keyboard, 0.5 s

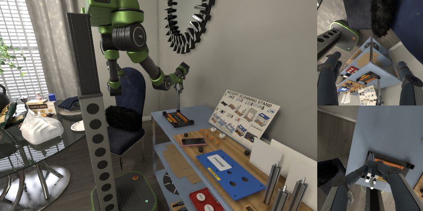R 176 370 1360, 8 99 7, 66 0 -76, 3, tips 0 -12 144, 12 2 145, -12 16 145. L -351 329 1544, 28 94 -19, 56 0 83, 126, tips 0 75 145, 12 -74 147, -12 -74 147. Base. Camera 582, -1 34 94, 100 2 0

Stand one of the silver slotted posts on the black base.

R> a5 f3 s12 i7 l2 x3
